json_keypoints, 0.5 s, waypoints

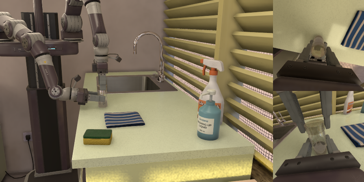R 430 306 962, 2 98 -17, 100 -2 -1, 47. L 430 309 1018, 0 0 -100, 100 -4 0, 50. Camera 1645 145 1315, -93 26 -26, 27 96 0
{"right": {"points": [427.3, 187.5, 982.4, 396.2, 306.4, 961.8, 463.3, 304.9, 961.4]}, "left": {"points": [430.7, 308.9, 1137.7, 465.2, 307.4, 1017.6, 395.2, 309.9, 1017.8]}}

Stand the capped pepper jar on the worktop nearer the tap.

{"right": {"points": [429.1, 175.6, 986.3, 380.5, 293.7, 965.8, 476.7, 293.9, 965.3]}, "left": {"points": [430.7, 309.3, 1136.1, 474.9, 309.2, 1015.9, 385.1, 308.3, 1016.4]}}
